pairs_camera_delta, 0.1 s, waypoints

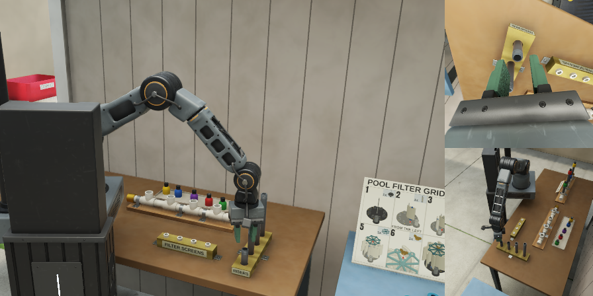R 66 259 1279, -2 95 32, -99 2 -14, 34. Base. Camera 774, 3 -95 -31

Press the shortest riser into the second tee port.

position x=+2 y=+5 z=+11 rotation rx=-0.3 ry=+0.8 rz=+0.2 | base forward=+0 left=+0 turn_left=+0.0
